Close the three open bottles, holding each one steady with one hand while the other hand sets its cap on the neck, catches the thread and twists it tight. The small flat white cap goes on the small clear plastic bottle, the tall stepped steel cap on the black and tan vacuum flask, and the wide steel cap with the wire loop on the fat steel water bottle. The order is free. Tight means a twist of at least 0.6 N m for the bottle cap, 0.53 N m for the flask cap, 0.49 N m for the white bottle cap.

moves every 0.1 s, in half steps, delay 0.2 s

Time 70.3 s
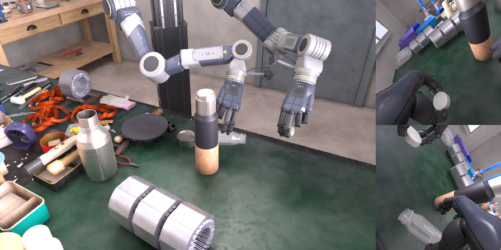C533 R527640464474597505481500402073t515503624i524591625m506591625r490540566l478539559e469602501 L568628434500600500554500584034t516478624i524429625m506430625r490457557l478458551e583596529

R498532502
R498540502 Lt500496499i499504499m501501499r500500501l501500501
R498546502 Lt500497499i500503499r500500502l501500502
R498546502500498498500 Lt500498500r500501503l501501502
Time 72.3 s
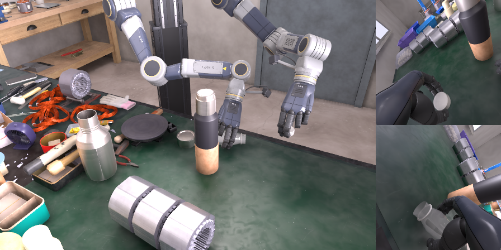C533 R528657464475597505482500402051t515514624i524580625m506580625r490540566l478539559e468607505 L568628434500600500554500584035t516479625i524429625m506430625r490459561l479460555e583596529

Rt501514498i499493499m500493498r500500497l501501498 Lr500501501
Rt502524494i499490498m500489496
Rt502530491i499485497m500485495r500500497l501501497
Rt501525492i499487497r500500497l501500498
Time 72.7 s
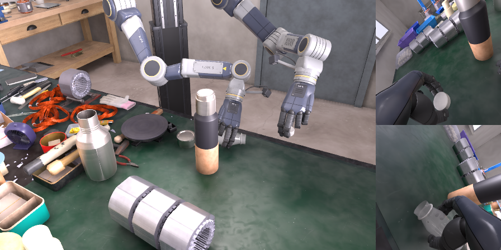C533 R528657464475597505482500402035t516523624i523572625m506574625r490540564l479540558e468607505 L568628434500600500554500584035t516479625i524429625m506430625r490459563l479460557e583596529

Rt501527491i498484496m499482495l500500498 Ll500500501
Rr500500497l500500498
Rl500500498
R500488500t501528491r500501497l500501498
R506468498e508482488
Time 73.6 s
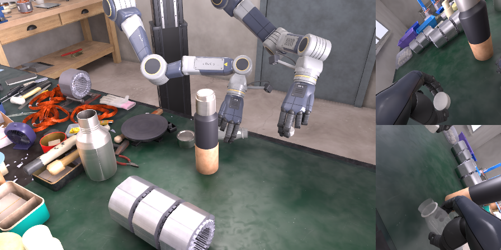C533 R530651464477597504482500402031t516524624i523569625m506571625r490541558l478541553e468605504 L568628434500600500554500584035t516479625i524429625m506430625r490460563l478460558e583596529

R520474484485506460500
R516476486485504458500
R510480490485504458500 L496486504500494500500t501493498i500504499m500502499
R506482492485506460500 L492464506500482500500t501487497i499507499m500505498r500499499l501500498
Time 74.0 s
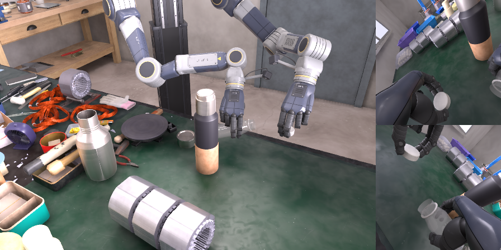C533 R536644459507599493477495403031t515524624i523569625m506571625r490542556l478542551e461609504 L568628434500600500554500584035t516479625i524429625m506430625r490460563l478460558e583596529

R502484494485506460500 L486440510500468500500t501481495i499510498m499508497r500500497
R500486496485504460500e456530519 L482420514500458500500t502479495i498511498m499509497l501499498e514484502
R500492496485504460500 L472416520500450500500t502479495i498512497r499500497l500500498
R498496496485506458500 L460426527500442500500r499500497l500500498
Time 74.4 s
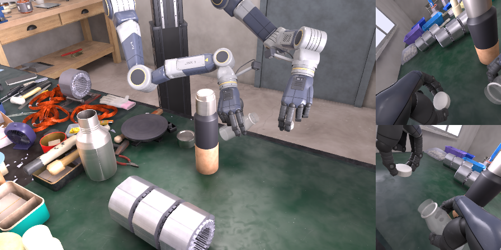C533 R539641457533593483472492404031t515524624i523569625m506571625r490542556l478542551e454615507 L566621434500600500542500591033t516477624i524429625m506430625r491459562l479460556e584596530

R496500498485506458500 L445446537502438500500t501481495i499511497l500500498
R496502498485506460500 L433468545502438500500t501483496i499510498m501507498r500499497l500499498
R496508498485506460500 L427488549500438500500t501484496l500499498
R494512498485504460500 L427500549500436500500t500485496i499509498m500506498l500499498
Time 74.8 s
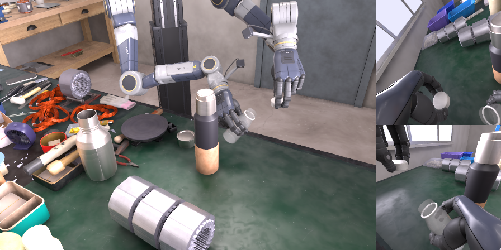C533 R540639455561573470465491407031t515524624i523569625m506571625r490542556l478542551e443624517 L557604442500600500495500600032t516477624i524430625m505431625r490460558l479460553e583594528

R494516500485504462500 L435508545502438500500t500486497m500506498r500499499e457500465
R494516500487504464500 L447512535502438500500t500487497i499508498r500498499e455496463
R496514500490504470500 L462516527502440500500e451498467
R498512500492504476500 L472520520504446500500e468482469
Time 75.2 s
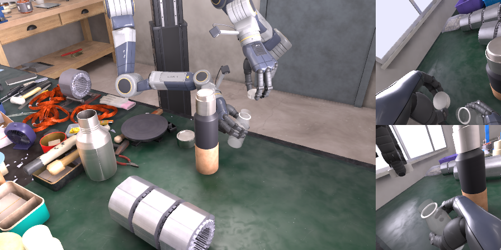C533 R540641454578548460459492409031t515524624i523569625m506571625r490542556l478542551e438629527 L542604451500600499450501587032t515477624i524430625m506430625r490458556l478459551e574595521

R500508502494502484500 L482526514504458500500t501486497e496464476
L492532508502474500500e504480490
L496526504500486500500
R498498502 L498512504
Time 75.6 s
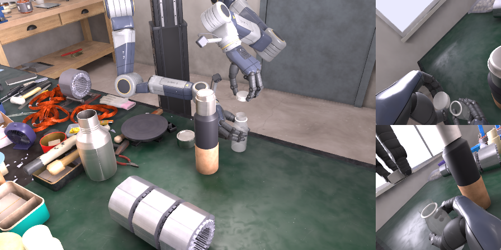C533 R540643454584534457456494410031t515524624i523569625m506571625r490542556l478542551e438630529 L537609455500600500423500563032t515477624i524430625m506431625r490457556l478459551e571591517

L498502502
L498500502
hold
R500500502500500498500 L498506502t502479494i498511497m500509497
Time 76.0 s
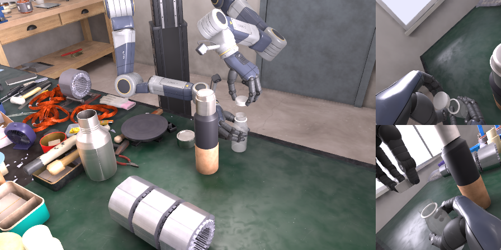C533 R540643454584534457456494410031t515524624i523569625m506571625r490542556l478542551e437630530 L537612455500600500420500560032t515477624i524430625m506431625r490457556l478459551e571592517

R498504502t500528490i499487496m499485494r500501499 L498518504498500500500t502477494i498513497m500510497
R498506502500500498500 L498528504496500502500t502476494
R496506502500500496500 L498534504496500502500
R498504502 L498536504496500500500
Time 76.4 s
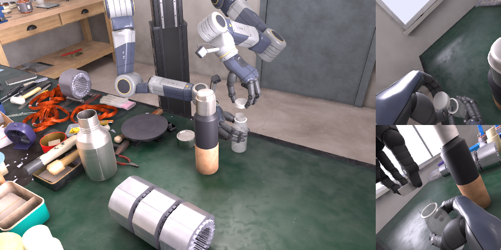C533 R540644454584533457456494410031t515524624i523568625m506571625r490543556l478542550e437630530 L537616455499600499420500560032t516477624i524430625m506431625r490457556l478459551e571594519

L498530504496500500500t502479494
L498520502t502481495i498512497m500509497
L498510502t502482495i498511497m500508497
Lt502483496i498511498
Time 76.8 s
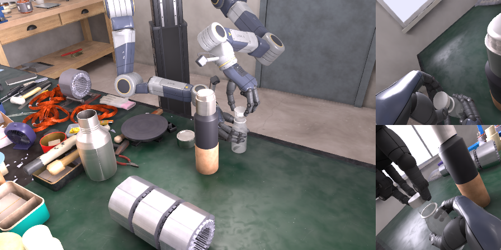C533 R540644454585531457456495410031t515524623i523568624m506571625r490543556l478542550e437630530 L536623456499600497420501560032t516477624i524430625m506431625r490457556l478459551e571599522

Li498510498
Lm500507498
hold
hold
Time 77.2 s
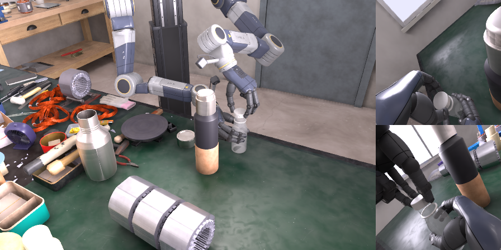C533 R540644454585532457456495410031t515524623i523568624m506571625r490543556l478542550e437630530 L536623456499600497420501560032t517477624i524430626m506431625r490457556l478459551e571599522

L500498500
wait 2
L500498502t500483496
hold
L500498502498500500500
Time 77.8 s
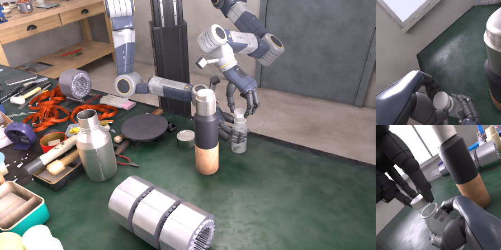C533 R540644454585532457456495410031t515524623i523568624m506571625r490543556l478542550e437630530 L536623455499600497420501560032t516477624i524430626m506431625r490457556l478459551e571599522

L500500504494500502500
L500504506492500502500
L500506506
L500506504498500500500
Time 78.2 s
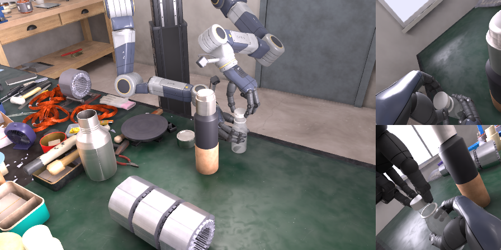C533 R540644454585532457456495410031t515524623i523568624m506571625r490543556l478542550e437630530 L537623456498600493420503560032t516477624i524430626m506431625r490457556l478459551e572600523

L500506502
L498508502
L498508502e504498500
Rt500528491i499488497 L498508502
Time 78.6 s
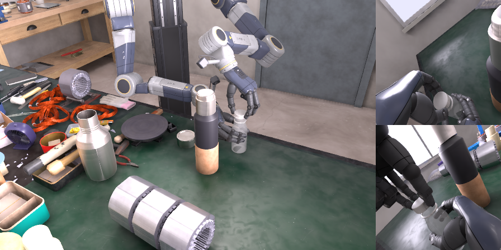C533 R540644454585532457456495410031t515524623i523568624m506571625r490543556l478542550e437630530 L537625456498600492420503560032t516477624i524430626m506431625r490457556l478459551e572601525

L500508502
L500508502
L500506502
hold
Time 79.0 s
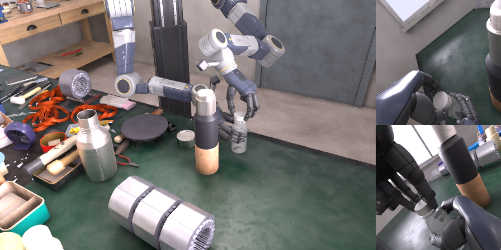C533 R540644454585532457456495410031t515524623i524568625m506571625r490543555l478542550e437630530 L537626456498600492420504560032t516477624i524430626m506431625r490457556l478459551e573601525

R500500500 L500500502
hold
L498500502
hold
hold
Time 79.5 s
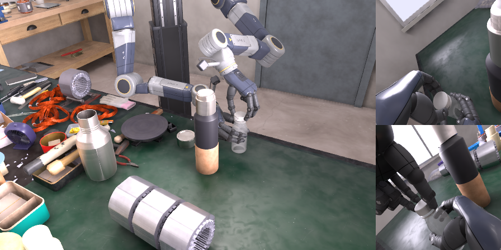C533 R540644454585532457456495410031t515524623i524568625m506571625r490544555l478542550e437630530 L537626456498600492420503560032t516477624i524430626m506431625r490457556l478459551e572601525

hold
L500500502502528498500
L500502502502558496500
R500498502 L500502502504580494500e557496545
L500502500506594494500
L500502500506600494500e559486551
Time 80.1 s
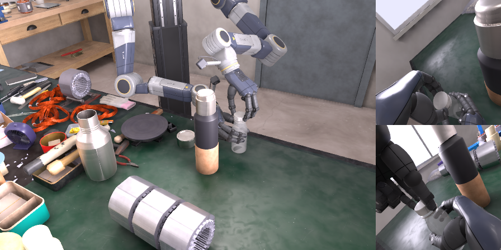C533 R540644454584532457456495410031t515524623i524568625m506571625r490543555l478542550e437630530 L537626456498600494441504581032t516477624i524429626m506431625r490457556l478459551e580601530

L500502500504600496500
L498502502504600498500
L500502502504598500500
L500502500502596500500
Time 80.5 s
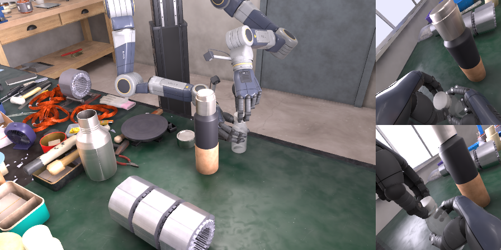C533 R540644454584532457456495410031t515524623i524568625m506571625r490544555l478542550e437630530 L537627456500600499511501599032t516477624i524430626m506431625r490457556l478459551e591597539

L500502500500594500500
L500502502500594500500
L500502502500598500500e481472450
R498500500 L498502500502602500500
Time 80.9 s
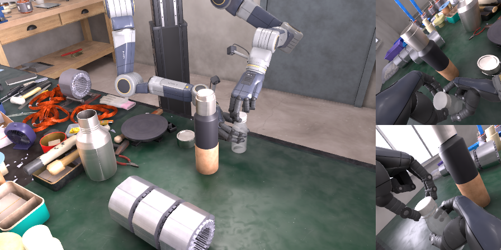C533 R540644454584532457456495410031t515524623i524568625m506571625r490544555l478542550e437630530 L537627455501600500574500568032t516477624i524430626m506431625r490457556l478459551e592593536

L498502500502602500500t499482496
L498502502500592500500
L498500502500576500500t499484496i499510498m500506498e451458439
L498500504500548500500t500493498i500504499m500503499
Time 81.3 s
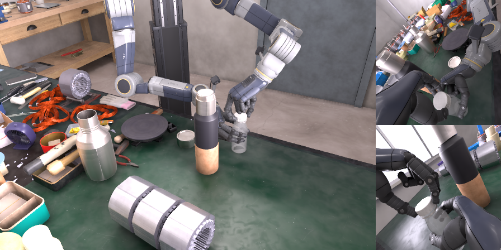C533 R540644454584532457456495410031t515524623i524568625m506571625r490544555l478542550e437630530 L537627455500600500600500508032t516477624i524430626m506431625r490457556l478459551e586587525

L496500504t501500500i500499500m500499500
L498500504500484498500t501502500i500498500m500498500
L498500504502456498500t501502500i500496500m500497500
L500500502500430500500t501503500i500496500m500496500
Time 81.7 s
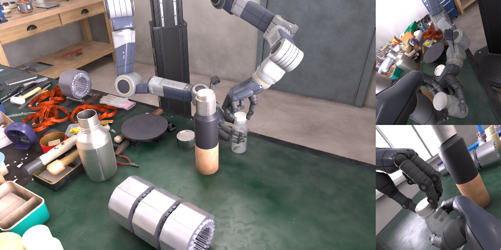C533 R540644454584532457456495410031t515524623i524568625m506571625r490544555l478542550e437630530 L536627455500600499596500473034t515479624i524429625m506430625r490457556l478459551e581582519

L500500502500410500500t500508500i500491500m500491500r500501502l500501502e549536567
L500498502500400500500r500502506l500501503
L498498502500400500500t499505500r500501504l501503504
L496498500498402500500r500503504l501501505e517534548
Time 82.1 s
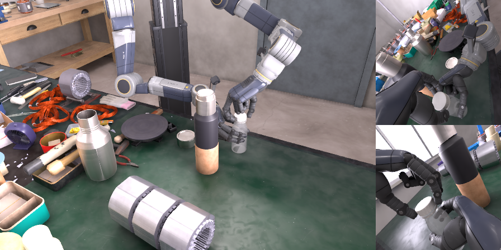C533 R540644454584532457456495410031t515524623i524568625m506571625r490544555l478542550e437630530 L537627456501600500596499529047t516484624i524422626m506423625r490458557l478459552e590590532

L496498500498402500500r500502504e499538532
L498498500500404502500
L500498502500404500500l500500502
L500500502500402498500r500500502
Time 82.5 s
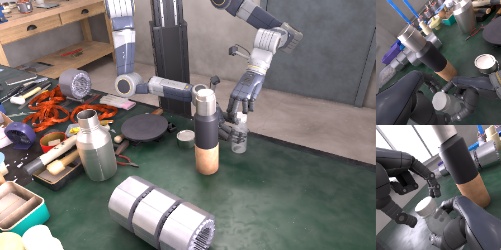C533 R540644454584532457456495410031t515524623i524568625m506571625r490544555l478542550e437630530 L536627455501600500558500582053t515487624i524419625m506419625r490460562l479461557e592596539

L498500500500400500500
L498500500500398500500r500499501l500500501e449502445
L500500502502398498500r500499501e447486433
L500500502502406498500t500491500i500508500m500508500
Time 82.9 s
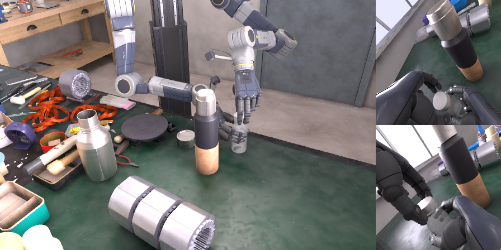C533 R540644454584532457456495410031t515524623i524568625m506571625r490544555l478542550e437630530 L536627455499600500479500598053t515488624i524419625m506419625r490461565l478461559e583600533

L500500502502420498500t500488500i500512500m500512500
L500500504502446498500t500488500i500512500m500511500e457490463
L500498504502476498500t500489500i500512500m500512500
L500498502502494498500t501496499i499503499m500501499
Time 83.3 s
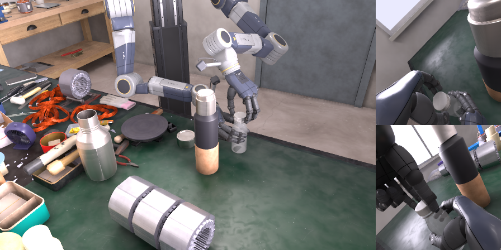C533 R540644454585532457456495410031t515524623i524568625m506571625r490544555l478542550e437630530 L537627455499600499424500565037t515479624i524428626m506428625r490460566l478461560e572599522

Lt502483495i498507497m500506497r500500498l501500498
Lt504471490i498512496m500510495r500500497
Lt504468489i498515496m500513495l501500497
L500498502500504500500t504468489i498518495m499515494r500500497
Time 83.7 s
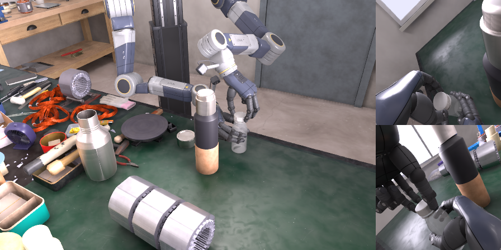C533 R540644454585532457456495410031t515524623i524568625m506571625r490544555l478542550e437630530 L537627455500600500421500561033t514478624i524430625m506430625r490460565l479461559e572598522

L500498502500522500500m499516494r500500497l501500497
L500498502500546500500
L500498502500566500500m500515495r500500497l500500498e551502539
L498498502500580500500r500500497l500500498
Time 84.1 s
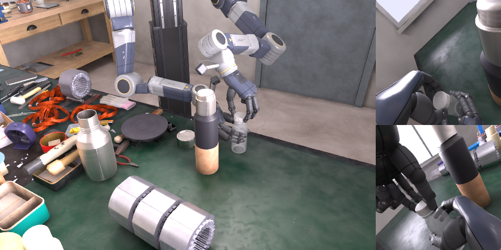C533 R540644454585532457456495410031t515524623i524568625m506571625r490544555l478542550e437630530 L537627455500600500428500570031t516476624i524430625m505431625r491460561l479461555e575599525

L498498500500584500500
L498498502500586502500r499499498l500499498e551494551
L498500502500586502500
L498498502498584502500
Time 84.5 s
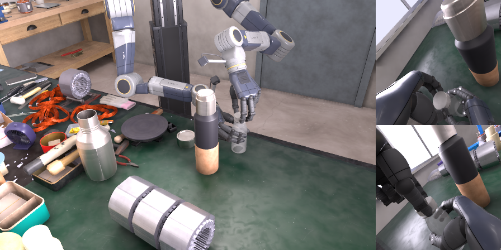C533 R540644454584532457456495410031t515524623i524568625m506571625r490544555l478542550e437630530 L537627455501600501472500596031t516476624i524430625m505431625r491460559l479461553e584599532

L496498502500572502500t502469489r500499499l500499499e526484518
L496498502500560500500
L498498502500550500500
L498498502500544500500r500499499l500499499
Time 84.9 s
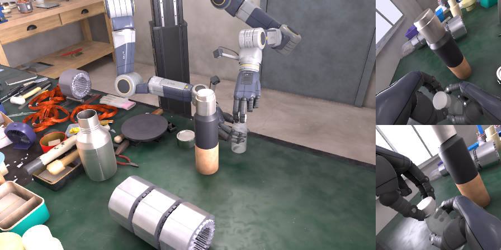C533 R540644454584532457456495410030t515524623i524568625m506571625r490544555l478542550e437630530 L537627455500600500532500595031t516476624i524430625m505431625r490459557l479459552e592596539

L498498502500542500500
L498498502500542500500
L498498502500542500500t501469489r500499499
L496498502500542500500e494488482
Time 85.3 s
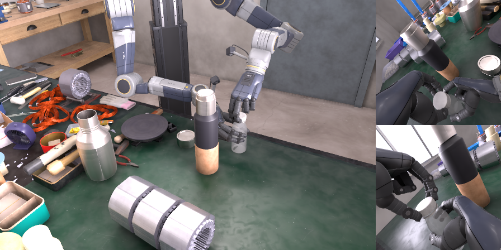C533 R540644454584532457456495410030t515524623i524568625m506571625r490543555l478542550e437630530 L536627455500600500566500575031t517476624i524430625m505432625r490458556l478458551e593593538

L496498504500542500500
L498500504500542500500t496469489m501512495
L498500502500542500500
L500500502500544500500t492469489
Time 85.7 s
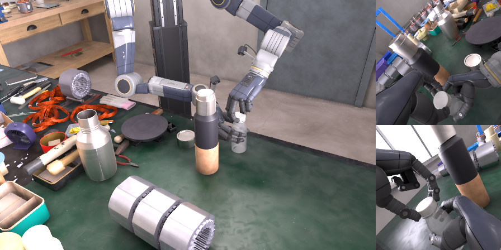C533 R539644454584532456456495411030t515524623i524568624m506571625r490544555l478542550e437630530 L536627455500600500584500555030t521476624i524430625m505433625r490457556l478458551e592592535

L500500504500544500500
L500500504500542500500t489469489e484478470
Rt500528491i499491498m499485495 L500500502500532500500
L500500502500520500500t486469489i499519495
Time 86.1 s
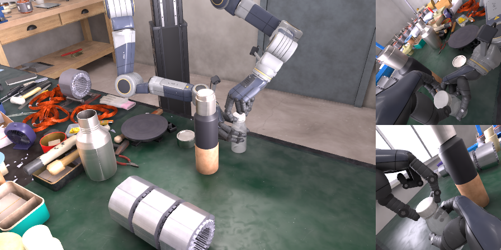C533 R539644454584532456455494411029t516524624i524566624m506570624r490544554l478542550e437630530 L536627455500600500596500527030t523476624i523429625m505434624r490457556l478458551e589590530

L500498504500516500500
L500500504500516498500t484470489
L500500502500516500500
Rt498528491i499492498r500500501 L498500502500516500500t483470488
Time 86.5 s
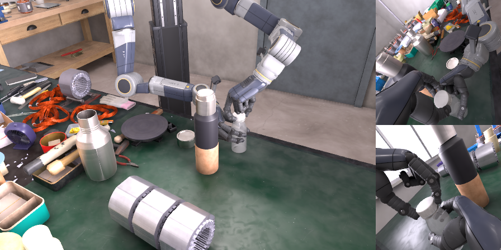C533 R540644454583532455455494411029t517524624i524566624m505570624r490544555l478542550e438629530 L536627456500600500600500509029t524475624i524428626m505433624r490457556l478458551e586587526

R498498502500500500500 L498498502500496500500
R500498502
Rt497528491 Lt483471488
L500500502
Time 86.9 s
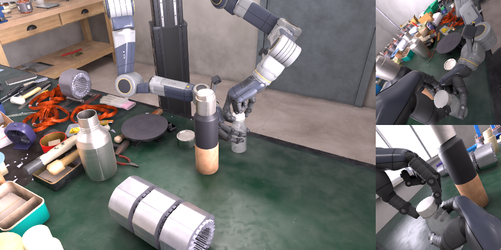C533 R539644454582533454453494412029t517525624i524566624m505570624r490544555l478542550e438629529 L536627456500600500600500509030t522475624i524428626m505433625r490457556l478458551e586587526

hold
Rt496528491 L498498502500506500500
L500498502500510500500
L500498502500514500500
